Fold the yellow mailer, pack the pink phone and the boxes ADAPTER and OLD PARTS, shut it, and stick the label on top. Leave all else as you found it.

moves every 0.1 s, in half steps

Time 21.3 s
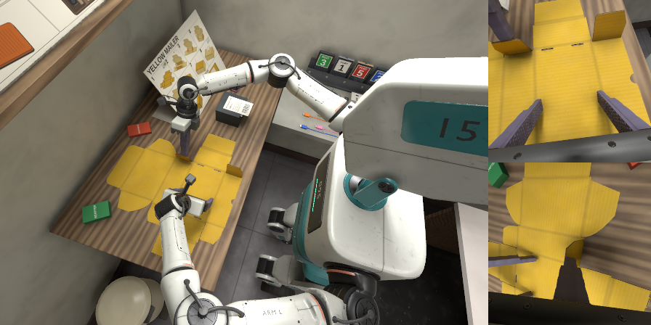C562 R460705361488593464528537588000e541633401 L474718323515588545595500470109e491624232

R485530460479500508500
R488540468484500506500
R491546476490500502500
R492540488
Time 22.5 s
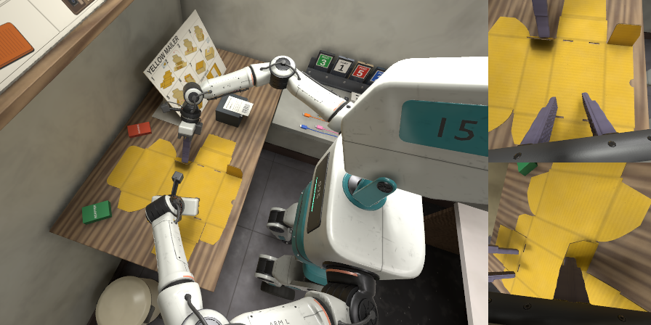C562 R462706355485587453499548588000e543638405 L467706314506592539600493499040e494616226

R543456487511434534540 L449486459480436491460e505486498
R551468480513432535540 L446494460480436491470e499498506
R553476472513432535540 L445496461480438491500e496504514
R550494464513432535540 L445500461478438490500e494512517
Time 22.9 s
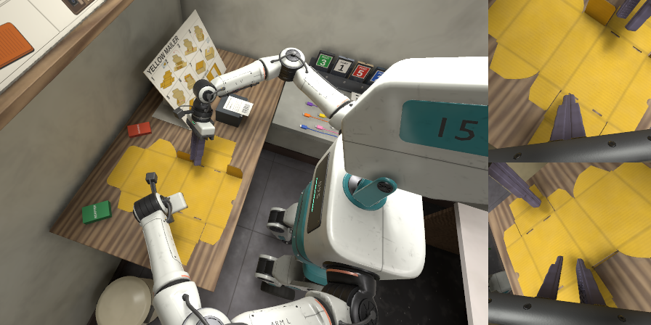C562 R473700349485588454444531577038e550635412 L455705305498597526588490547000e494615227

R542510458513430535540 L445502461480436491500e494508528
R530532459513430535540 L445502461480436491500e494512532
R516546461511434534540 L445504461480438491500e492518540
R506556468508450526523 L451520464480438491500e488532545
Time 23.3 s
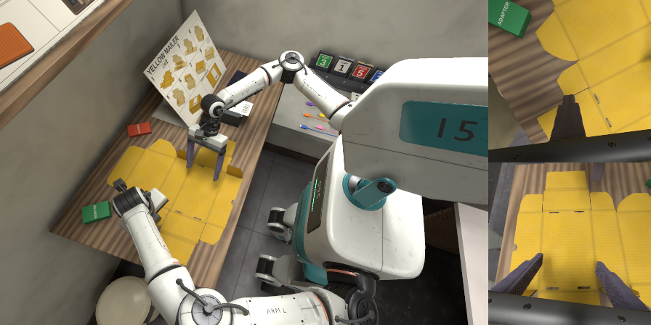C562 R479707341485588455409506541109e551638413 L444706297497600509555494583000e493618234

R501558474506468516500 L459536470482440492500e486544549
R499550484503484508500 L473552481487458494500
R497538492 L486560491493478497500
R500532496500500500500 L496552498
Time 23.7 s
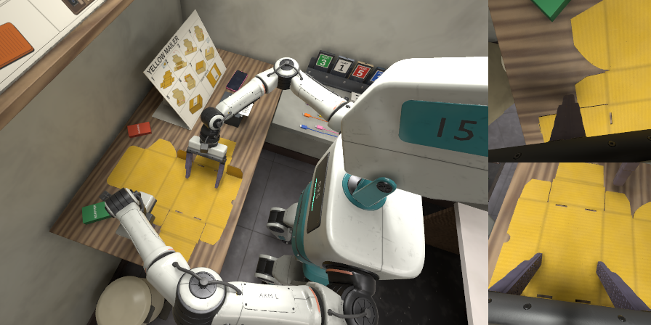C562 R479717337486588455405500531109e549644411 L439717293501600500530499595000e490628242

R501530498 L501536503
R500522500 L504516511
L503504517
L500500513
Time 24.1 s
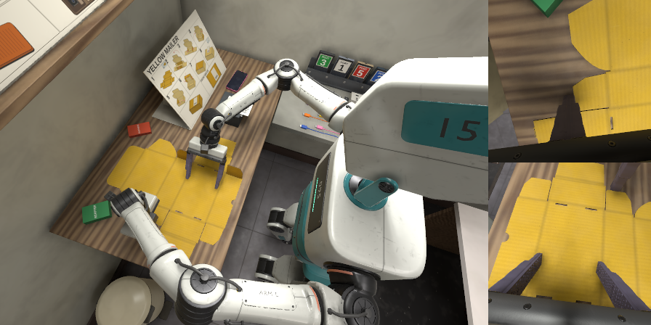C562 R478718338485588455405500531108e549645410 L439720294500600500531500595000e490630244

hold
L500500509
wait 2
L501496507
L499492506
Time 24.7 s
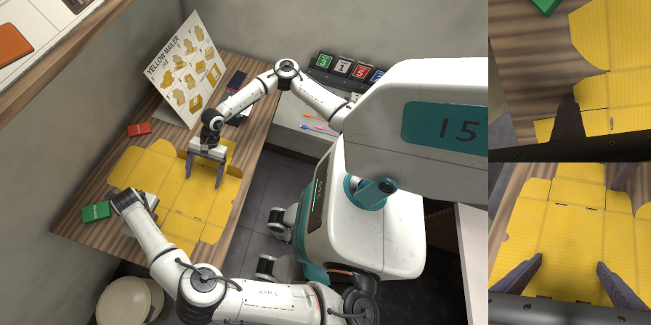C562 R478718338485588455405500531108e549645410 L439719294500600499531501595000e490630244

L499490506
L499486506
L500482509
L502478510
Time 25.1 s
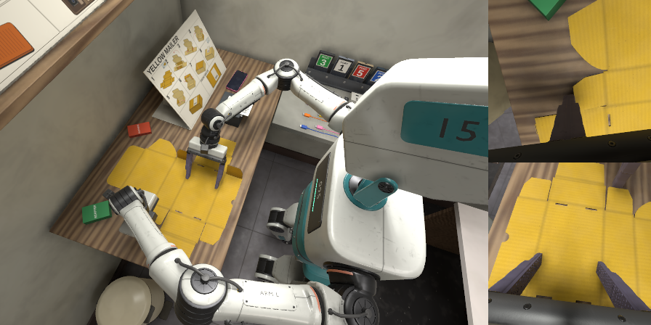C562 R478718338485588455405500531108e549645410 L439717295500600500531500595000e490629244

L502474514507500499500
L504470520513500495500
L506470525519502493500
L507470532521502492500
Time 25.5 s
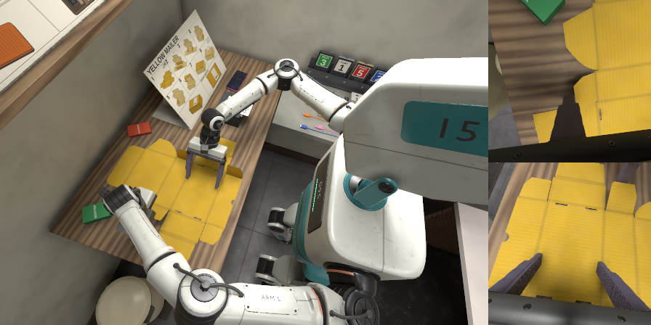C562 R478718338485588455405500531108e549645410 L440710297502600507531493595000e491626241

L510472540523500493500
L512478545524500491500
L513486548524500491500
L515496549523500493500
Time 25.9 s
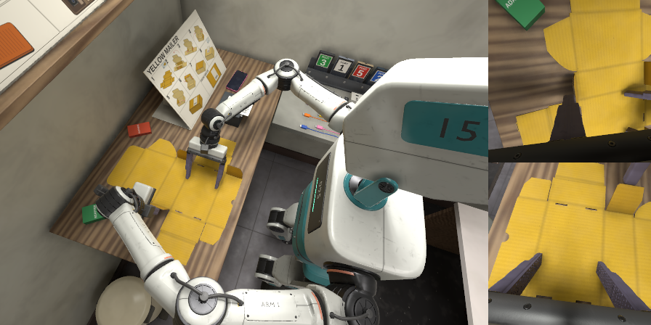C562 R478718338485588455405500531108e549645410 L443704306508597523530475592000e490627238

L514504551523500493500
L515512549524500491500
L512522545522500490500
L512530541521500492500
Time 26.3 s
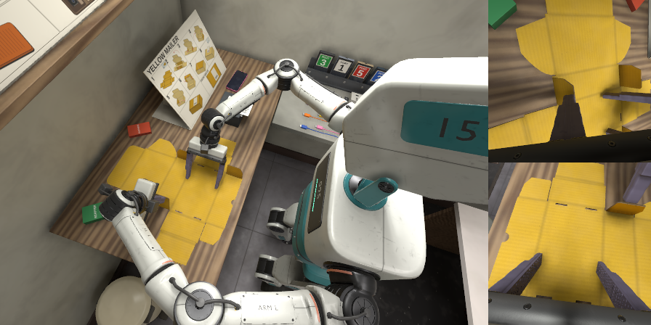C562 R478718338485588455405500531108e549645410 L447706316513591540528458587000e490632237

L510538535516500494500
L506542525511500496500
L501536516
L498530504
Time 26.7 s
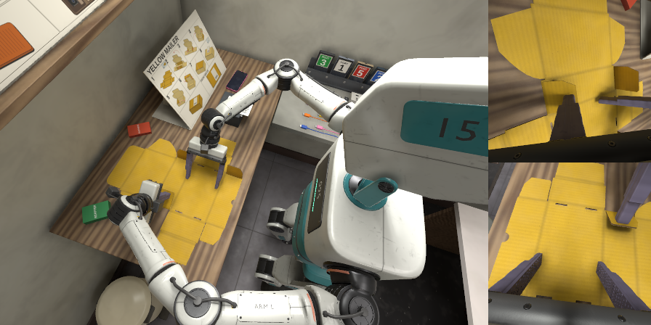C562 R478718338485588455405500531108e549645410 L448713322516587547526450583000e489639238

L498524499
L497514497
L496486485
L496456470
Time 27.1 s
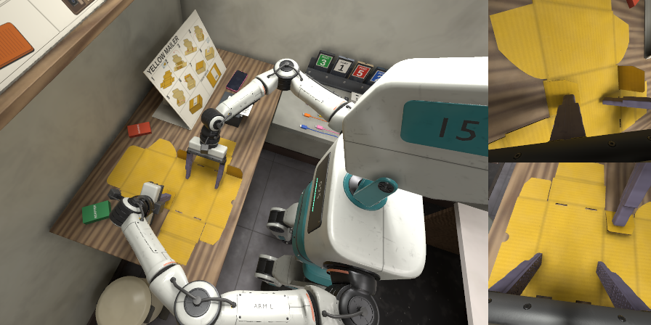C562 R478718338485588455405500531108e549645410 L448715321515587547526450583000e489640237

L506436443492502503500e508436449
L523432422480502506500e516414441
L545450413472500509500e523416436
L564478409467500509500e527430437
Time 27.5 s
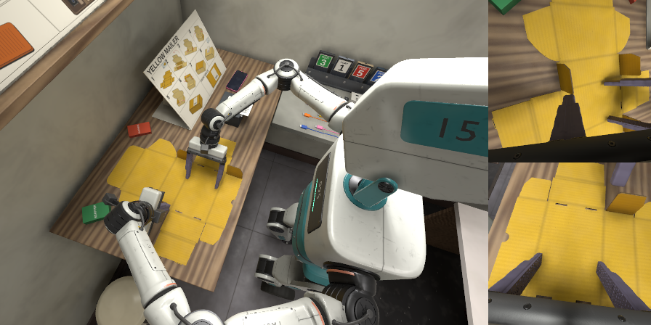C562 R478718338485588455405500531108e549645410 L454701305511593536529462588000e492624224

L575502409465500510500
L582516413465500510500
L587526417465500508500
L584536422467500509500e515482478
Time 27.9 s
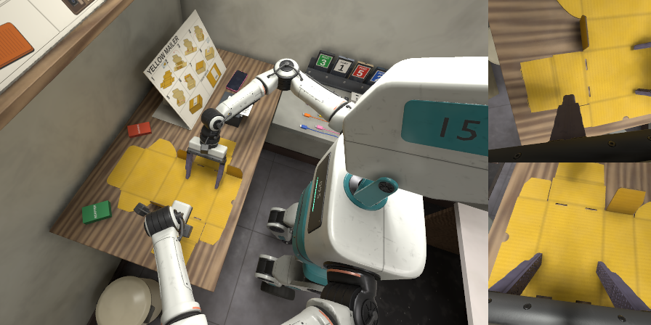C562 R478718338485588455405500531108e549644410 L472703286503599512531488594000e499612214

L575564442476500504500e498524479
L561584464488500501500e488544488
L536572484
L513544500498502499500
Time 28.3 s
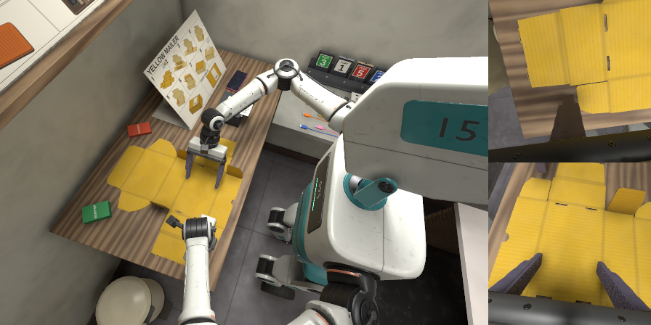C562 R478718338485588455405500531108e549644410 L485718277500600501531499595000e497618210

L504518511
L503502517
hold
hold
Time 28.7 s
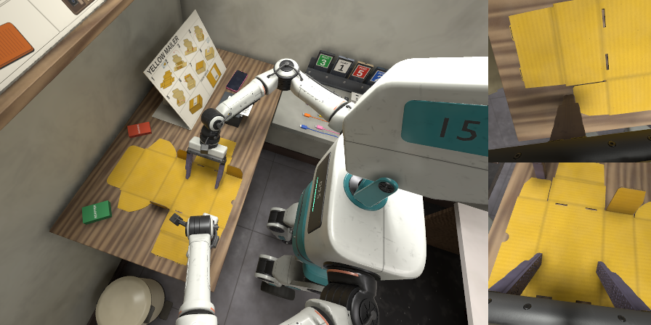C562 R478718338485588455405500531108e549644410 L486720279500600499531501595000e496619213

L498498508
L497494507
L497488507
L497484507
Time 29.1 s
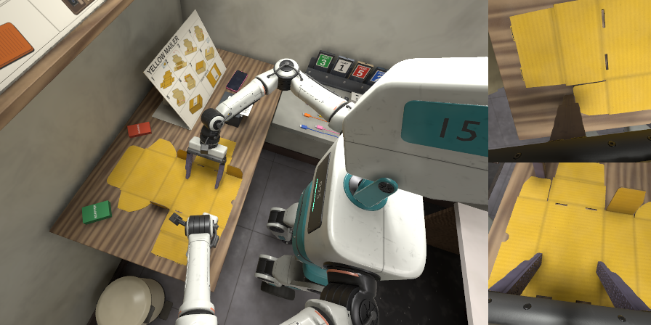C562 R478718338485588455405500531108e549644410 L486719279500600499531501595000e496618213

L498480510
L499478511
L500474515508500497500
L502470521513500495500
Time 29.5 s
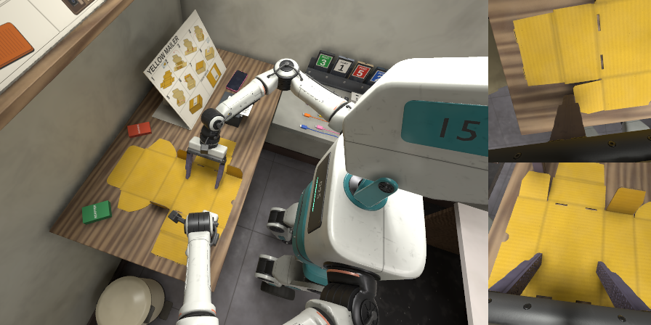C562 R478718338485588455405500531108e549644410 L486714280501600500531499595000e497617212

L503468526520500496500
L506468534523500493500
L507472541526500492500
L509478546524500491500
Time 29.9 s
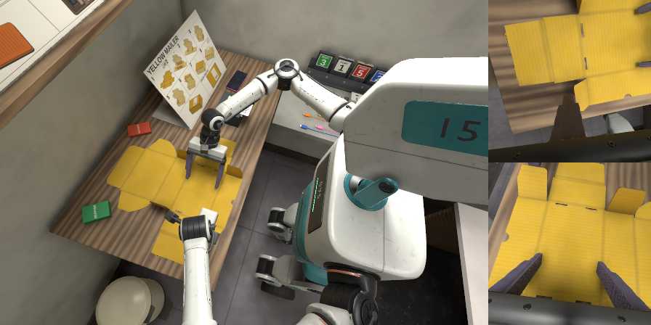C562 R478718338485588455405500531108e549644410 L488707285505599515531484594000e500618206

L510486549523500493500
L513492548523500493500
L514500546523500493500
L514508546524500491500
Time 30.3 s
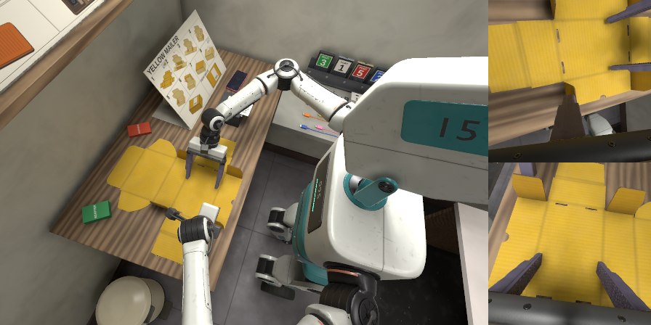C562 R478718338485588455405500531108e549644410 L491705296510594531530467590000e499621204

L514516546524500491500e495524496
L511524543521500492500
L508534535516500494500
L507540528511500496500
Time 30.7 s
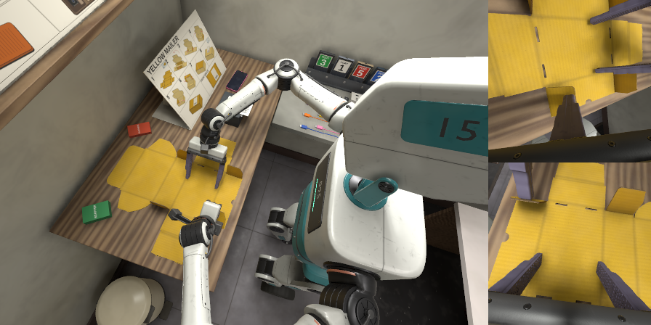C562 R478718338485588455405500531108e549644410 L494710305515588546527452583000e498627204

L503538512
L499530502
L498522499
R501520498501500498480 L499514497
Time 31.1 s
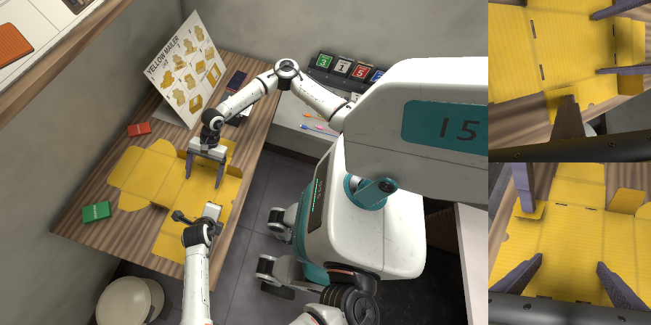C562 R478718338485588455405500531108e549644410 L495716307516587547527450582000e496631205

R501508498 L500496491497500501500
R501494494 L501476483494500504500
R500492480 L510458474481500507500
R499494469500500500500 L520448465470500513500
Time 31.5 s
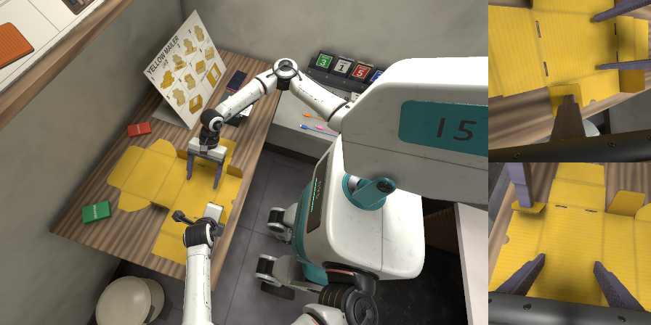C562 R478717335486588455405501531088e548644410 L496711303513590542528456585000e498626205

R497498474 L535456463464500516500
R497502483 L546470462461498517500
R497510492 L544494463461498517500e504432568
R501516498 L536516466465498514500e500448575
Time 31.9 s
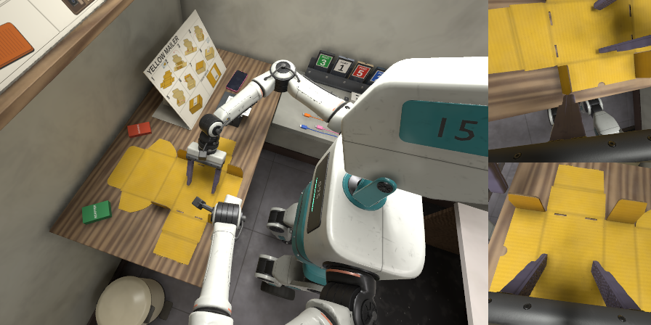C562 R478717331486588455405500531088e545644407 L504705295500599515531486594000e499610215

R500520500 L517528477475500511500
R502528501 L501530487485500504500
R502530501 L495520496493500501500
hold
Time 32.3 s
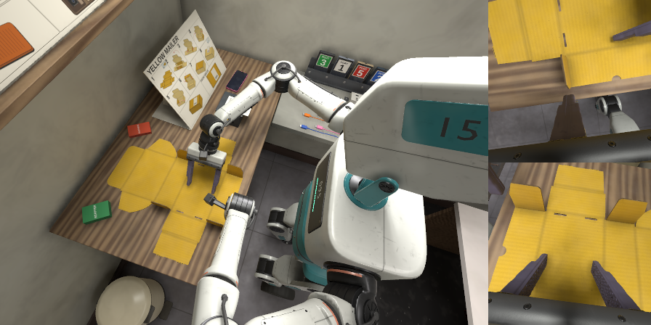C562 R478718331485588454405500531088e546645408 L507710291495600502531500595000e498607225

hold
L497502501
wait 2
L496502500
L495502502
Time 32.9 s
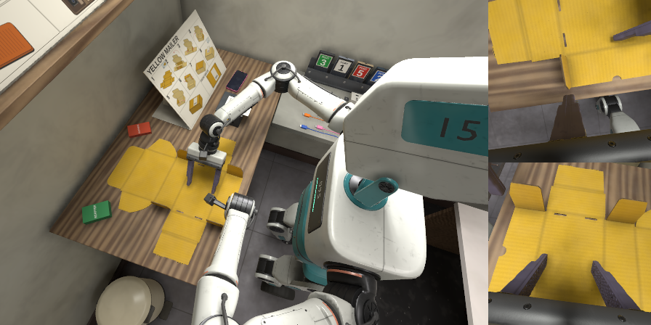C562 R478718331485588454405500531088e546645408 L507710291495600501531500595000e498607225

hold
hold
hold
L490506507500498500500
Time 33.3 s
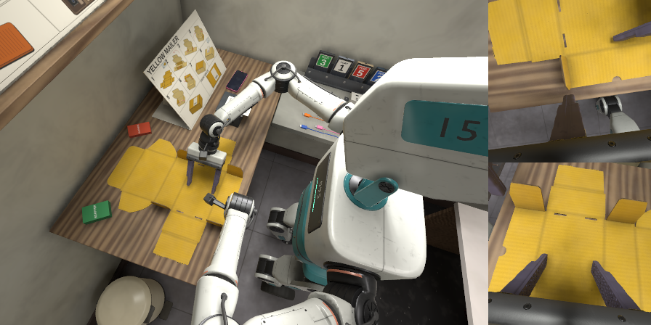C562 R478718331485588454405500531088e546645408 L506710292495600501531500595000e498607225

L483508512500496500500
L481500513501498498500
L481490509
L475480506501500498500
